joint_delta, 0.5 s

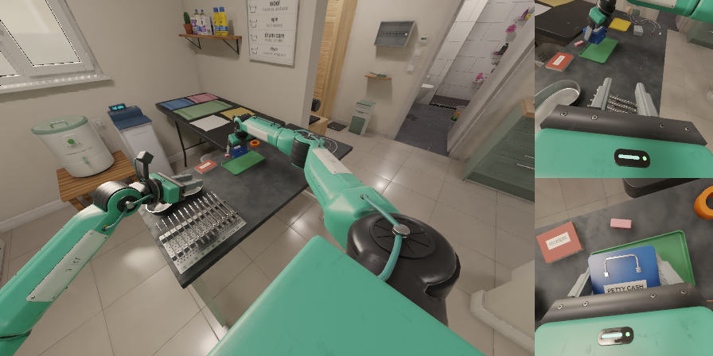R joints 77 42 -74 40 78 -58 2, 844 -552 99, 48 -3 -88, -8 -100 -1, 90. L joints 63 11 -64 94 -111 44 -7, 602 -207 228, 22 -89 -41, -97 -23 -2, 40. Torso joints 614. Camera 117 -63 614, 54 -54 -65, -71 -71 0

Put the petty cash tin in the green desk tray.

R497497501494499504497485
